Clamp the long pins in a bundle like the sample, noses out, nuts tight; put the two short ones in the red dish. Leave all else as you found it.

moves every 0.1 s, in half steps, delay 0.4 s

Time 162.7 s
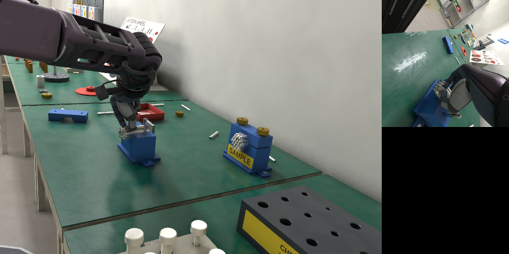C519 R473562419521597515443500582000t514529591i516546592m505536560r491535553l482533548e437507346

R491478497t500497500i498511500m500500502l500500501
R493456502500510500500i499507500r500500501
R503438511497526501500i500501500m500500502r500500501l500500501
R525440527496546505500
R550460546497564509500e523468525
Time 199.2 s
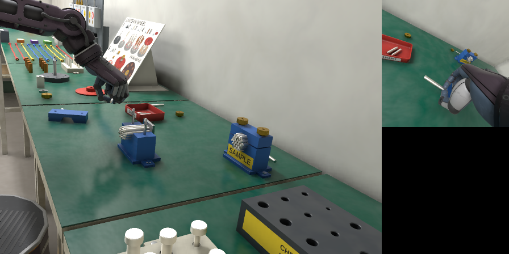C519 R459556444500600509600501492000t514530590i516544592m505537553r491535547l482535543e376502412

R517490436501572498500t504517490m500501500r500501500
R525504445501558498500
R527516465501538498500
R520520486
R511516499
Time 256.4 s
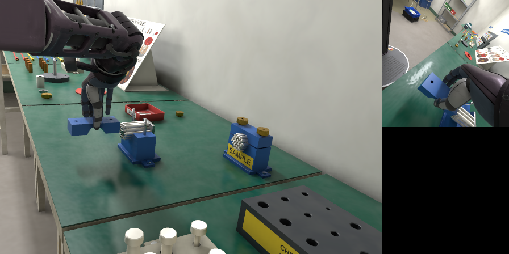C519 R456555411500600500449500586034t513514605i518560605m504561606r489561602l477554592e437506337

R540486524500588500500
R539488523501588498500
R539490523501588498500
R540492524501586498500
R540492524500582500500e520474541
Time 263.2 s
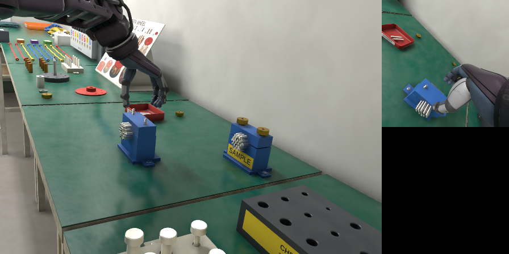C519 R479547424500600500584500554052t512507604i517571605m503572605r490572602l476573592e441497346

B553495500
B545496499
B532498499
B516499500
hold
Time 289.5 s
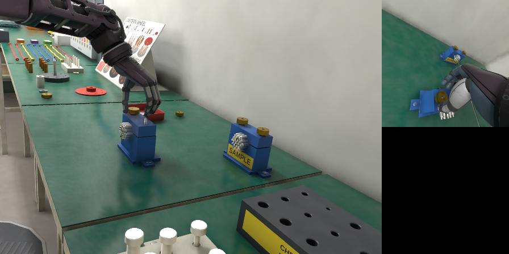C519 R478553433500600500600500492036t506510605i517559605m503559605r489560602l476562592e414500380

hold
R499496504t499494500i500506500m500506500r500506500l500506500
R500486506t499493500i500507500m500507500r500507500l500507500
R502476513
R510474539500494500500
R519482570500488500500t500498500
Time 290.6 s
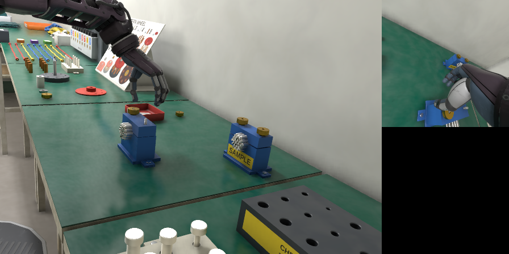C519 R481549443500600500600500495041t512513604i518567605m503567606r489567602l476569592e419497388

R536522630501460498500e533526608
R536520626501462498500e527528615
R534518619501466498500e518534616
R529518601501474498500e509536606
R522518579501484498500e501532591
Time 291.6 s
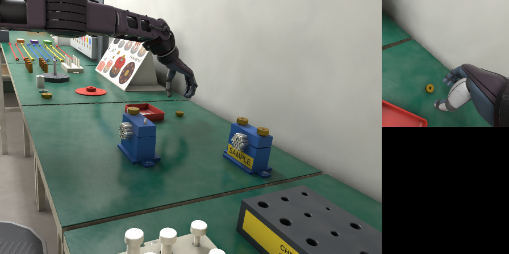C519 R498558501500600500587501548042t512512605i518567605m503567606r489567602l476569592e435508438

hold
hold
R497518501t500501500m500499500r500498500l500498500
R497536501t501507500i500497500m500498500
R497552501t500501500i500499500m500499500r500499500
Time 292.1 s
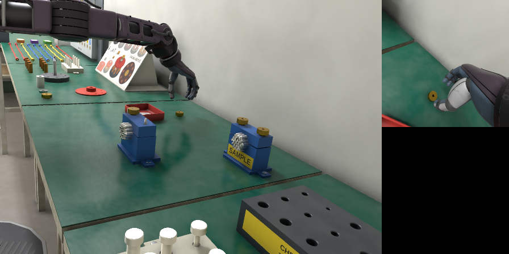C519 R499561505500600500586500550042t512512605i518567605m503567606r489567602l476569592e434510443

R499552502t501507499i500496500m500497499
R497546501t500498500i500499500m500499500
R498534499
R498518499i500501500
hold
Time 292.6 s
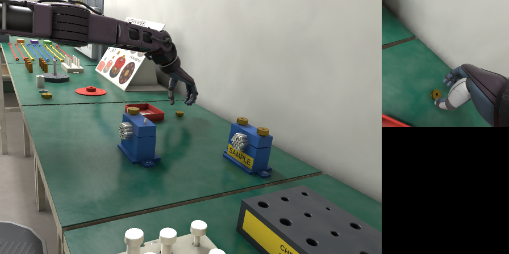C519 R499567505500600500586500550037t513516605i518565605m503565606r489565602l476567592e434514444

hold
hold
Rt500512500i500488500m500489500r500488500l501489500
Rt500505500i500498500m500498500r500494500l501494500
Rt500504500i500497500m500496500l500498500
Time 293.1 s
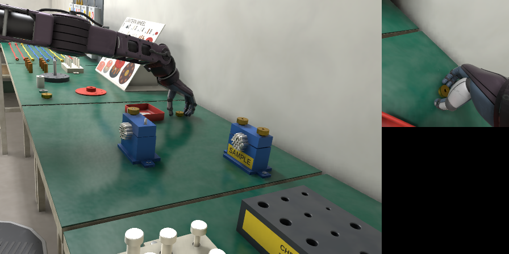C519 R499574505500600500586500550038t513514605i518565605m503564606r489565602l476567592e434519445

Rt500505500i500495500m500494500r500496499l500496500
Rt500505500i500495500m500494500
Rt500505500i500494500m500495500
Rt500506498i500498499m500498498r500496500l500496500
Rt501513496i500495498m500497498
R498492499t501515495i500494498m501496498
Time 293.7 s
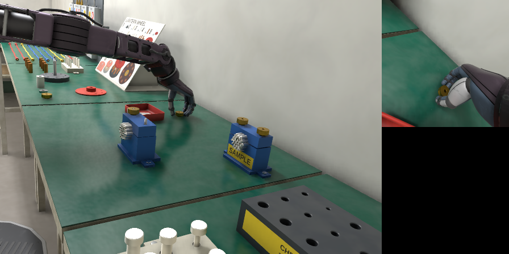C519 R499574505500600500586500550025t513521605i518559606m503558606r489558602l477560592e434518445

R499476497t501512496i500494498
R494460479t500510497m501493498r500498500l500498500
R488450447i499493498e510456427
R481446411500498500500m500493498
R473452379500494500500t500513497
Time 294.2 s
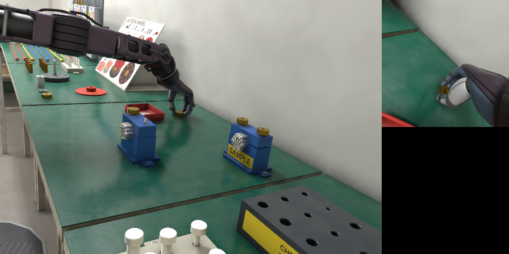C519 R499574505500600500586500550019t513525604i518555605m503557606r489552602l477554592e434518445

R468458363500486500500t501515496i500492498
R468462356499472502500t501517495i500491498m500493498e466480356
R469462359499460502500m500492497
R471462360499450502500
R471464361499446502500t500515495
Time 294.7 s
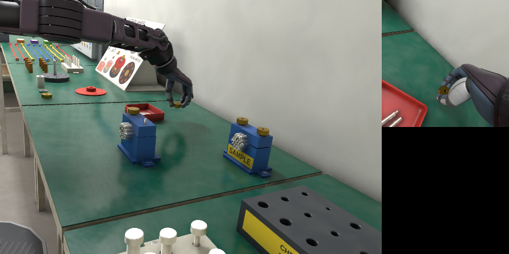C519 R497563489501600500586499552019t513524604i518555605m503556606r489550602l477552592e435509425

R471466361499444502500
R471466366500446500500t500513496i499494498
R471466368500450500500m501493497e462504449
R473470379500458500500t500512496e474494466
R477476397499468502500e479492476
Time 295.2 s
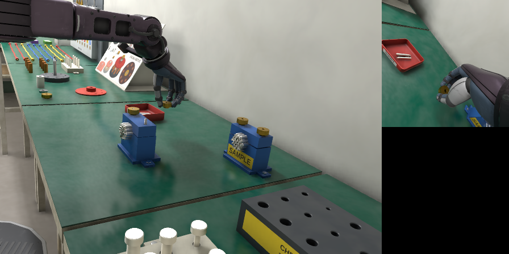C519 R489554453500600500564500577017t513525604i518554605m502556606r489550602l477552592e424508393

R483488425499480502500t500514496i499493498e484496484
R490498454499490502500t500515495m501492497e492494491
R494508479t500513496i499494498m501493498e495498496
R497506491500498500500t499510497i500495499e497498497
hold
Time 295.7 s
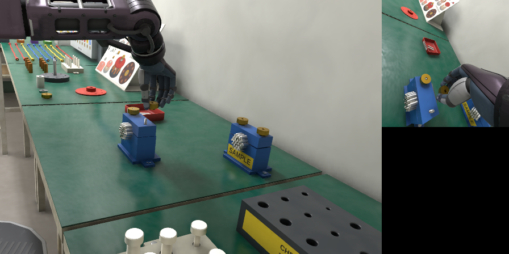C519 R483547422501600500530500595018t513525604i518554605m503556606r489550602l477552592e416509381

R496500499
hold
hold
hold
R497500501
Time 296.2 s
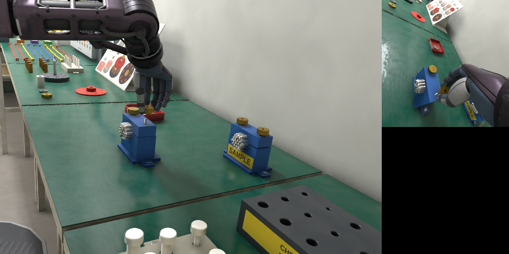C519 R482547415500600500525500597018t513525604i518554605m503557606r489550602l477552592e414508379

R497504503
R497508503
R497510503
R497510501
R497508501
R497506501
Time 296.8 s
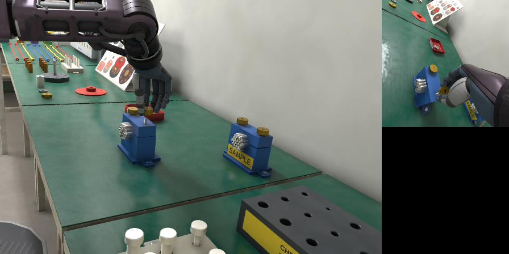C519 R482548415500600500525500597018t512525604i518554605m503557606r489550602l477552592e414508379

R497508501
R499508502t501510497
R499508502
R497506501
hold
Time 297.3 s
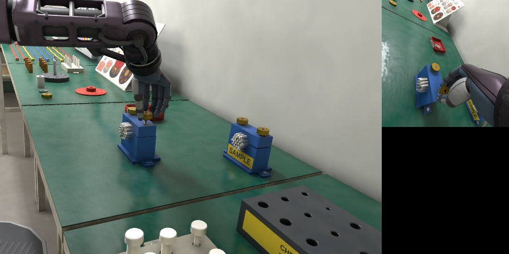C519 R482551415500600500525500597018t512525604i518554605m503557606r489550602l477552592e414510379

Rt500512497i499494498
Rt500511497i499495498
hold
R497500501498506499500
R499498502498534499500
R499498504500566500500i499494498m501493497
R499498504500590500500t500513496i499493498m501492497
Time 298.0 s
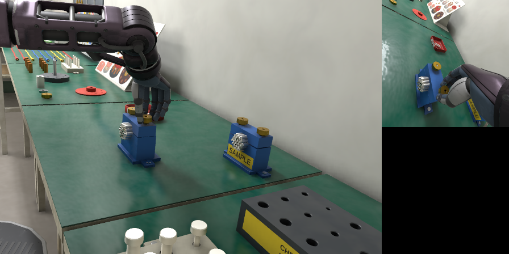C519 R482553415500600500525500597018t513525604i518554605m503556606r489550602l477552592e414511379

R499498504500600500500t501516495i499492498e462474468
R501498504501604498500m500491497
R501498504501606498500t501515495
R501498503501604498500
R501498503501598498500
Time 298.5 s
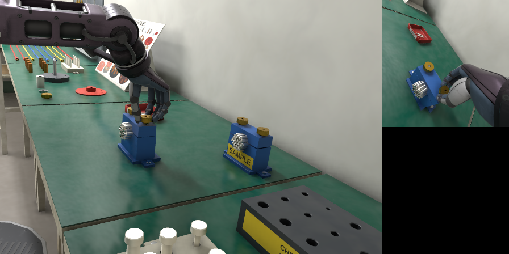C519 R482553416500600499566501575018t513525604i518554605m504557606r489550602l477552592e408509373

R501498503501570498500
hold
R500498500500508500500t499510497i499494498m501492497
R498498499
Rt499512497i499493498
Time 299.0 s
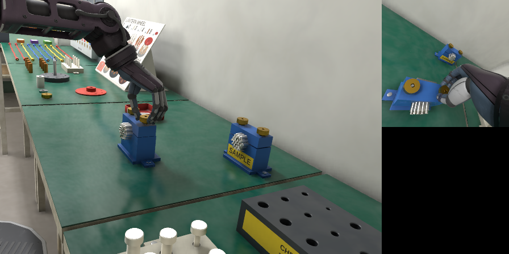C519 R483553417500600500600500499017t513526604i518554605m503557606r489550602l477552592e406505372

R493498508t500508498i500496499m500495498
R482502523t500502500i500499500m500499500
R472502520t500498500i500502500m500501500r500502500l500502500
R473502485t501494500i500504500m501501499r500504500l500504500
R489502456r501501499l500505500
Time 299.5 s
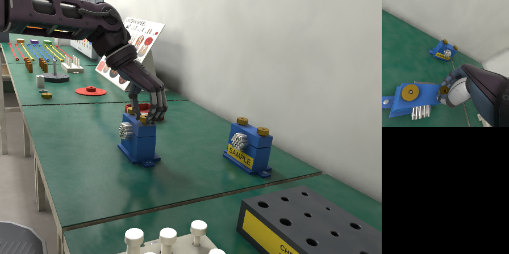C519 R483553417500600500600500491018t513525604i517554605m503556606r489550602l477552592e408504374

R525502458t500496500l500503500e495498496
R546502488i498493499e525496521
R542500539r500504500l500504500e542492537
R510500565t500499500i500499500m500499500r500505500l500506500
R469498555t506506500
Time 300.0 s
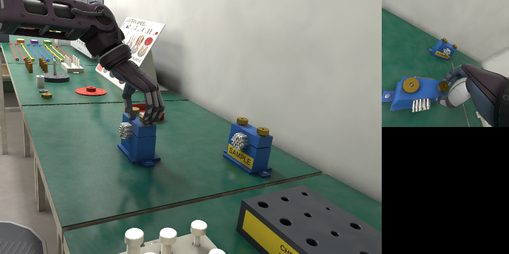C519 R481553414501600500600499492029t514521604i519565606m503562606r489554602l477556592e405505371

R448498516t507510500
R454498461t502503500i500501500
R485498438t500501500
R525500449t499499500m499492498r500495499
R546500488i498493499m500494499r500499500
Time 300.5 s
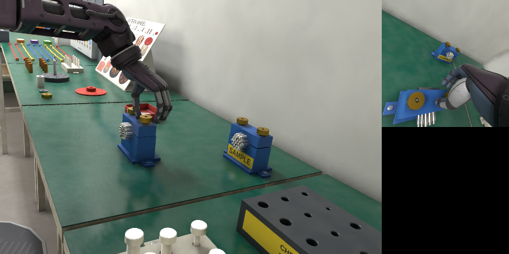C519 R483553421500600499600500492029t512518604i518559605m503560605r489560602l476562592e411504376

R541500541m500499500e542492537
R509500566i500499500e532492530
R470498553t506506500e501490503
R449498514t506510499e474500477
R456498460t502503500e453502459
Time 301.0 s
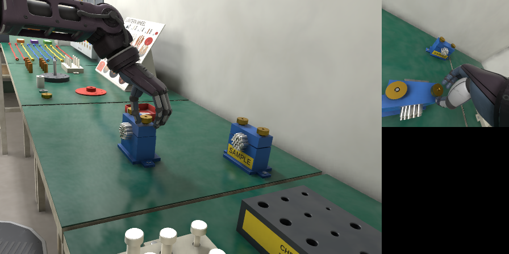C519 R486553413500600500600500491031t511516605i517560605m503559605r489560602l476562592e407505373

R488500437t500501500
R525500451t499499500m500492498r500495499
R546500488m500494498r500499500
R541498541m500499500
R510500565
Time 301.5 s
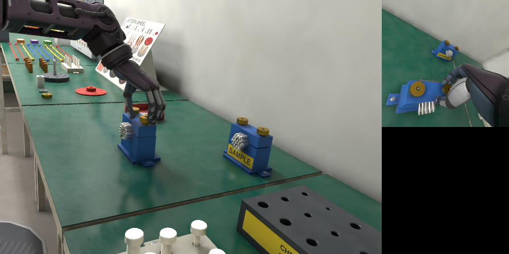C519 R480553417501600500600499492032t513520604i519563606m504567607r489562602l476562592e407504373

R467498554t506507500
R449498514t507510500
R456498460t502503500
R488500437
R525500449t499499500m499492498e495496496
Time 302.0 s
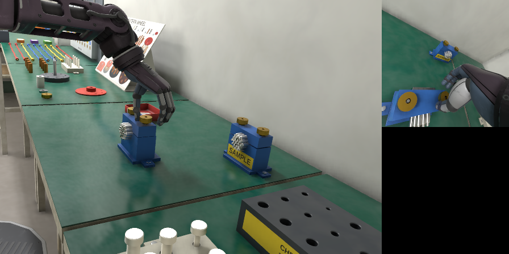C519 R485553419500600500600500492033t510514604i518560605m503560605r489560602l476562592e411504376

R546500488
R539498541
R507500566m501500500
R467498554t506506500m500501500
R449498513t507510500
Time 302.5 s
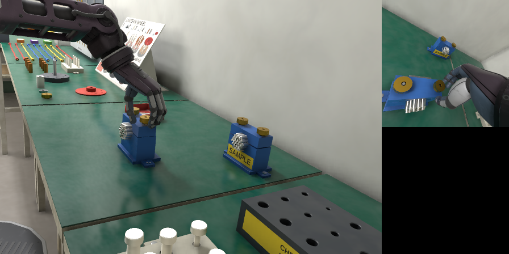C519 R483553412500600500600500492028t513520604i518561605m503560605r489560602l476562592e406505372

R456498460t502503500
R488500437
R525500449t499499500m500491499r500495499
R547500486r500499500
R541498541m500498500e542492537
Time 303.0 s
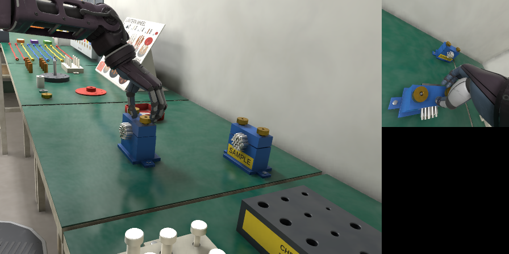C519 R481553420501600500600499492030t513520605i518559605m503564606r489565603l476562592e409504375

R507500566e530486529
R467498554t506506500m500501500e501490503
R449498513t507510499
R456498460t502503500
R488500437
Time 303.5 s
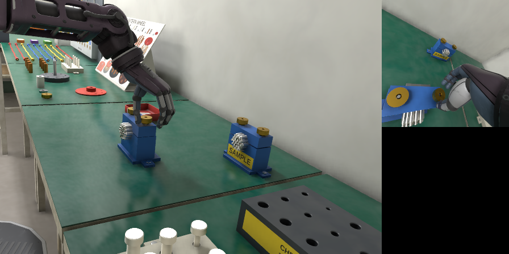C519 R486553416500600500600500491036t505511604i518560605m503559605r489560602l476562592e409504375

R525500449t499499500m499492498
R546500488m500494499
R541498541m500499500
R521500564
R506498551t506507500
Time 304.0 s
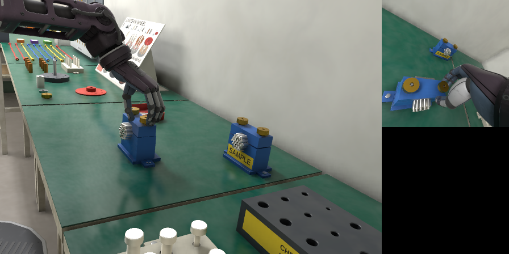C519 R481553413500600500600500492031t513520605i519565606m504562606r489560602l476562592e405504371

Rt508512500
Rt503505500
Rt501501500
Rt499499500
hold
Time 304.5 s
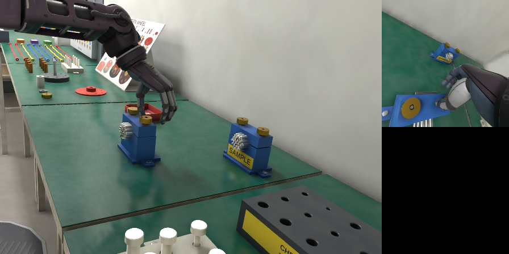C519 R487553421500600500600500492030t512517604i518559605m503559605r489560602l476562592e412504378

R488498504
R460498506
R443498494e463494466
R455498459
R487500439
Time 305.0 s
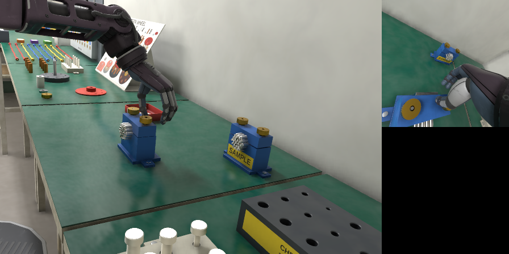C519 R487553421500600500600500492028t513519604i518559605m503559605r489560602l476562592e412504378

R527500450m499491498r501496499
R547500486m500493498
R541500541m500498500
R509500566m500501500
R467498554t506506500
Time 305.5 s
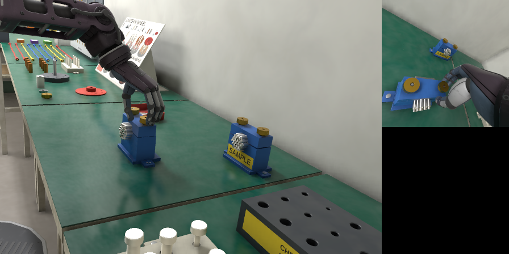C519 R481553413500600500600499492032t513519604i519565606m504562606r489560602l476562592e405504371

R449498514t507510500m500501500
R456498460t502503500e456498462
R488500437
R525500449t499499500m499492499
R546500488m500493499
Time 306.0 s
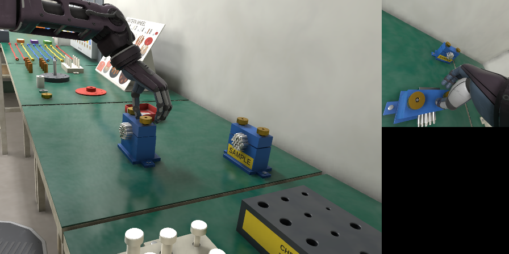C519 R483553421500600500600500492029t512518605i518559605m503560605r490560602l476562592e411504376

R541498541m500498500
R507500566m500501500
R467498554t506506500
R449500513t507510499m500501500
R456498460t502503500e456500462
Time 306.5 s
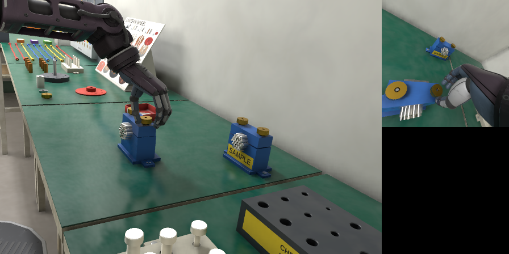C519 R486553413500600500600500491031t510516605i518560605m503558605r490560602l476562592e407504373

R488500437e462502468
R525500451m500492498e495498496
R547500486m500493498
R541498541m500499500
R507500566
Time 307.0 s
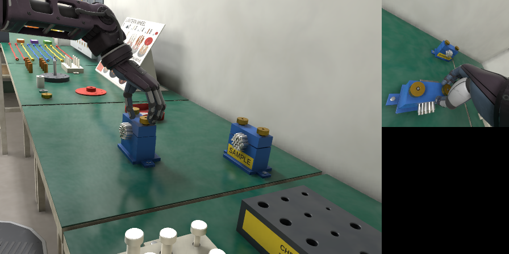C519 R480553417501600500600499492033t513520604i519563606m504567607r490562602l476562592e407504373

R467498554
R449500514t507510499
R456498460t501503499
R488500437
R525500449t499499500m499492498
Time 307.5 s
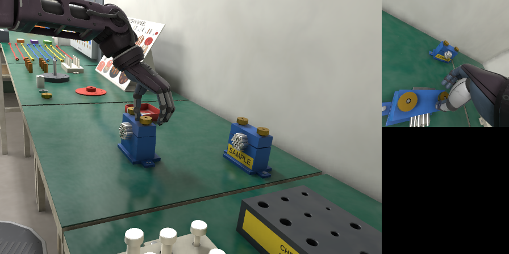C519 R485553420500600500600500492032t510515605i518560605m503559605r490560602l476562592e411503376

R546500488e525496521
R541500541m500499500e542492537
R510500565e530488529
R467498554t507506500
R448498516t511510500
